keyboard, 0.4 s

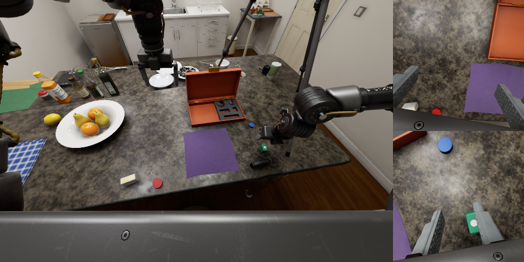R 320 520 337, 2 93 38, 100 0 -4, 42. L -141 320 476, 0 100 0, 100 0 0, 110. Base. Head 0 54. Camera 602, 0 81 59, 100 0 0

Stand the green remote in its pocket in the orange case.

R> d10 r1 s19 q1
